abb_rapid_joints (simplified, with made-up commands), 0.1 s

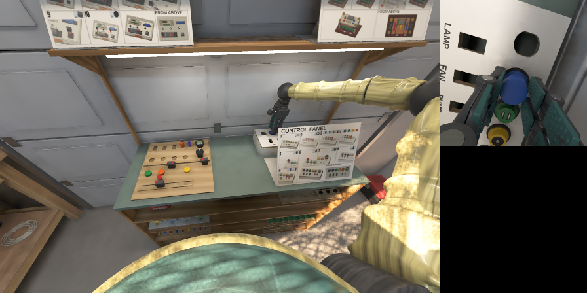R joints 119 53 44 87 -71 -69 -63, 806 -479 965, 1 1 -100, 100 -8 1, 33. Torso joints 666. Base. Head -10 44. Camera 131 -15 1518, 71 -12 -69, -17 -98 0
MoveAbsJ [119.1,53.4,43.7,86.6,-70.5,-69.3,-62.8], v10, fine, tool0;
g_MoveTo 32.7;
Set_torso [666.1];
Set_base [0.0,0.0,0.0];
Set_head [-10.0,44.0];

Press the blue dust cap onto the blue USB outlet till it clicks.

g_MoveTo 22.8;
Set_base [-0.1,0.0,0.0];
